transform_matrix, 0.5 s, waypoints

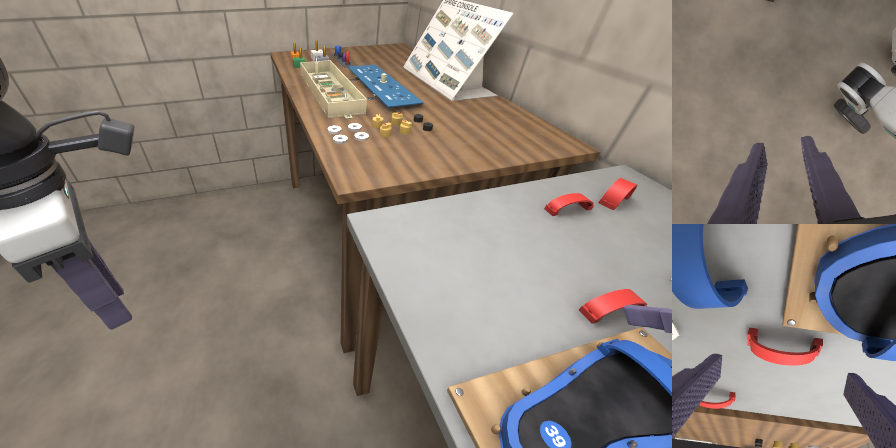R 507 -343 84, 57 34 -75, -51 86 0, 122. L 299 340 114, 0 -1 -100, -60 -80 1, 35. Base. Camera 151 22 440, 72 20 -66, 26 -96 0
right matrix: -0.646 -0.510 0.568 0.507 -0.383 0.860 0.336 -0.343 -0.660 0.000 -0.752 0.084; gripper: 0.122
left matrix: 0.798 -0.602 -0.003 0.299 -0.602 -0.798 -0.007 0.340 0.001 0.007 -1.000 0.114; gripper: 0.035
base: 0.000 0.000 0.000

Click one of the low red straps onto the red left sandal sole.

right matrix: -0.647 -0.493 0.582 0.545 -0.366 0.870 0.330 -0.322 -0.669 0.000 -0.743 0.061
left matrix: 0.798 -0.602 -0.004 0.299 -0.602 -0.798 -0.006 0.340 0.001 0.007 -1.000 0.114
